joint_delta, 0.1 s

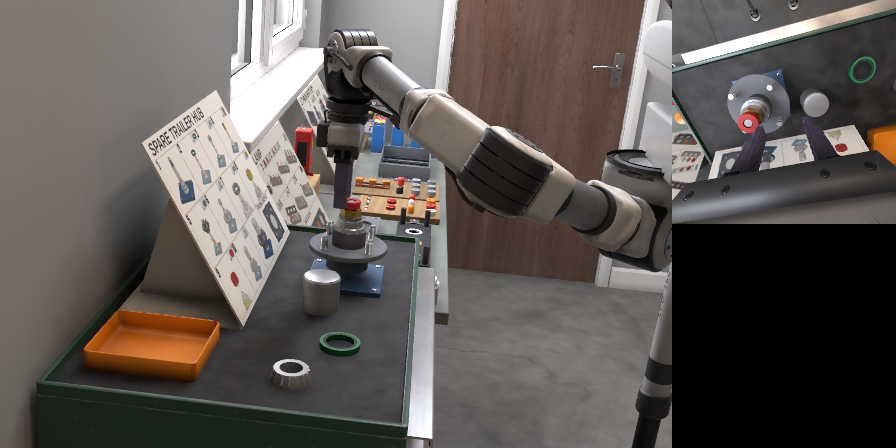R joints -51 110 72 103 66 102 122, 690 -37 165, 0 0 -100, 0 100 0, 52. Torso joints 648. Base. Camera 582 1265 567, 8 -94 -33, -99 -11 7

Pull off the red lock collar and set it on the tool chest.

R544512503504488491451490 B500500500
